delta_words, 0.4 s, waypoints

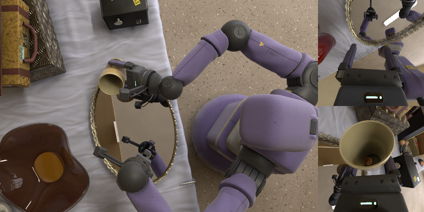R -132 839 138, -89 37 27, -2 -63 78, 59. L -58 802 -115, 0 100 0, 56 0 83, 68. Camera 968, -1 100 5, 100 1 0

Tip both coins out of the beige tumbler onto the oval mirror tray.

R right 15 up 1 near 38 tipaway 16 ccw 6 tipright 3 close 6 L right 0 tipaway 0
